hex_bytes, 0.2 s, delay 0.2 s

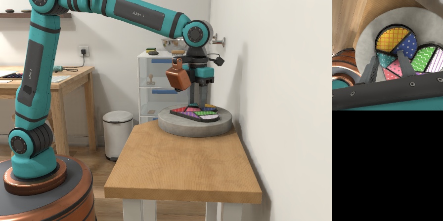R 100 268 955, 0 100 0, 60 0 -80, 42. Camera 329, 0 30 96, 100 0 0

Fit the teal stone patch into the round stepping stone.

7F78017FA7E88007FF7B7
